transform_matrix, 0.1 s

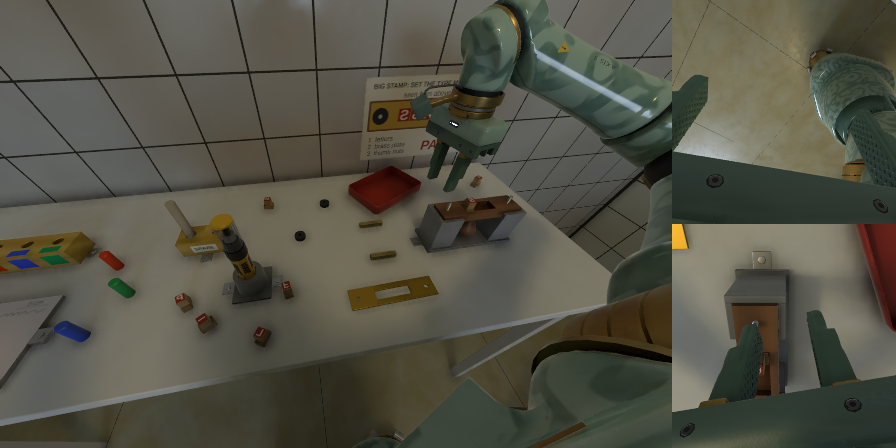R 435 -406 931, 1 1 -100, 99 -14 1, 36. L 342 455 1149, 0 0 -100, 0 -100 0, 110. Base. Head -31 45. Camera 230 -42 1177, 60 -37 -71, -52 -85 0
right matrix: 0.144 0.990 0.007 0.435 0.990 -0.144 0.012 -0.406 0.013 0.005 -1.000 0.931; gripper: 0.036
left matrix: 1.000 0.000 -0.002 0.342 0.000 -1.000 0.000 0.455 -0.002 0.000 -1.000 1.149; gripper: 0.110
base: 0.000 0.000 0.000
head: -0.548 0.791

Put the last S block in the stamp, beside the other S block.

right matrix: -0.056 0.998 0.012 0.480 0.998 0.056 0.009 -0.361 0.009 0.012 -1.000 0.927
left matrix: 1.000 0.000 -0.001 0.342 0.000 -1.000 -0.001 0.456 -0.001 0.001 -1.000 1.149
